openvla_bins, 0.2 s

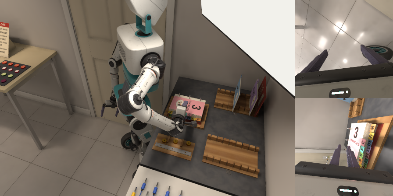R 225 41 1300, 34 -43 84, -7 88 48, 22. L -352 159 2033, -31 78 55, 88 2 47, 128. Base. Camera 1860, -2 -75 -67

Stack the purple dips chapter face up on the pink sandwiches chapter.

128 127 127 128 128 128 43 128 128 128 128 128 128 255 128 128 128
